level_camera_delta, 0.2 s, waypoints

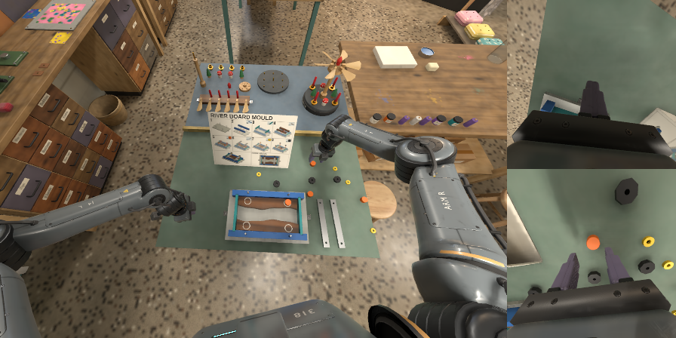R 333 810 399, 0 100 0, 100 0 -4, 48. L -273 754 115, 0 100 0, -21 0 98, 0. Base. Head -12 67. Camera 1706, 0 92 39, 100 0 0

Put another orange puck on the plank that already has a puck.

R505509506501500500500 L501500500500501500501 B500500500
